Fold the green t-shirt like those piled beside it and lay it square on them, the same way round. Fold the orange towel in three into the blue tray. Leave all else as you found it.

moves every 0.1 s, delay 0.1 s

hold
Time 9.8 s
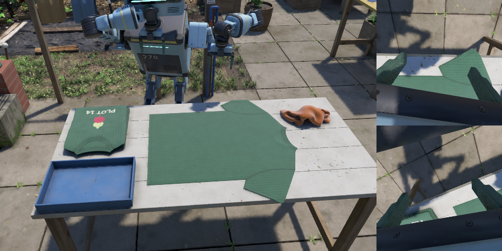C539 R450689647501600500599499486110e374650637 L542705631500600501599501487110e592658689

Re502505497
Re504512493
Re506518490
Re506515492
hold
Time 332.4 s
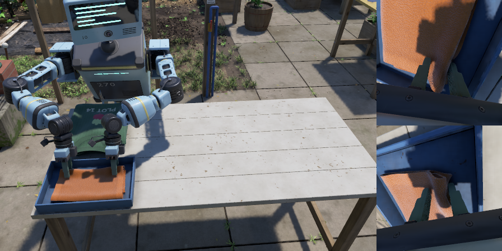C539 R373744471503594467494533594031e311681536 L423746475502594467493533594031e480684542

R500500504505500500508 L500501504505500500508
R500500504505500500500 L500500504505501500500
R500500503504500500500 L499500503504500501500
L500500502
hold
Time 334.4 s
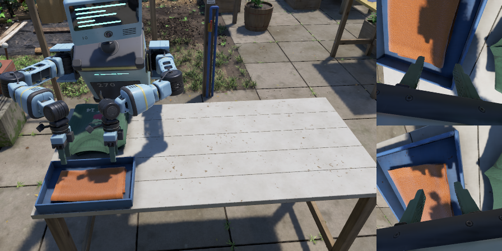C539 R372727478502597475493525597052e309673538 L423729481502597476493524597052e481674543

R495471515500500500503 L503471517500501500503
R493471518 L504472520
R492472521500500500505 L505473522500500500505
R491473524 L505473524
R491474525500500501505 L506475527500500500505
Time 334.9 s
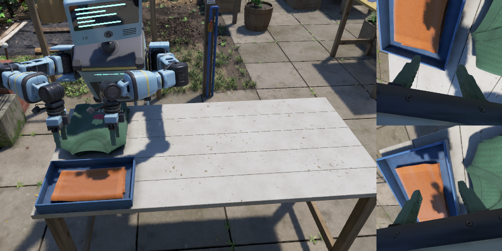C539 R369710488502597475493525597065e301664544 L425712492502597475493525597065e489664548

R490476527499500500500 L507476529499500500500
R489478528499500500504 L507477529499500500504
R489479528 L507480529e514485512
R490481526500500500503 L506482528500500500503
R491483524499500500500 L506483526
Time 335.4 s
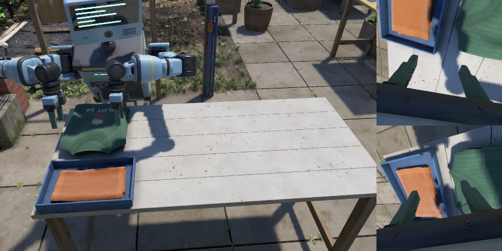C539 R363699502502596474493526596074e294659550 L428700507502596474493526596074e496658553

R491485523 L506485524500500500500
R492486520 L505486522
R495490514 L504490515
R497496506 L501496506500500499500
R499500501500500500503e499497503 L500500501500500499503
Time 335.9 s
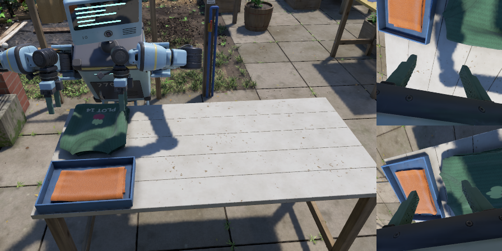C539 R359690514502596473493527596077e287656556 L431692519502596473493527596077e501654558

L500501500500500500500
L500500500
hold
hold
hold
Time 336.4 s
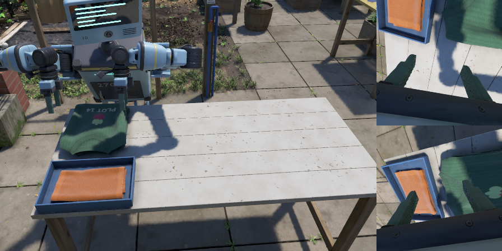C539 R359690514502596472493528596080e287655556 L431692519502596473493528596080e501654558

hold
hold
hold
hold
hold
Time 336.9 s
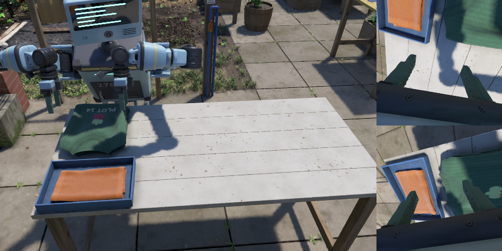C539 R359691514502596473493528596080e287655556 L431692519502596473493527596080e501654558

done
